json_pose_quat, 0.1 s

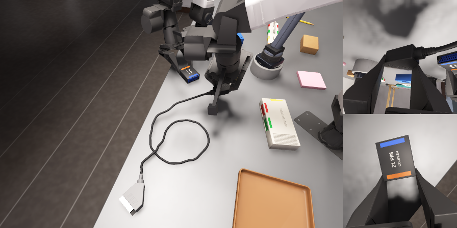R 249 -150 18, 2 47 -88, 100 -6 -1, 49. L 227 19 56, -49 -26 -83, 47 -88 0, 46. Camera 583 303 485, -31 -52 -80, -85 53 -1
{"right": {"position": [0.249, -0.150, 0.018], "rotation": [0.172, -0.707, -0.664, -0.172], "gripper": 0.049}, "left": {"position": [0.227, 0.019, 0.056], "rotation": [0.070, 0.927, 0.233, -0.284], "gripper": 0.046}}

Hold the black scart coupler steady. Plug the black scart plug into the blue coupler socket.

{"right": {"position": [0.248, -0.150, 0.018], "gripper": 0.039}, "left": {"position": [0.230, 0.014, 0.056], "rotation": [0.079, 0.920, 0.260, -0.282], "gripper": 0.036}}
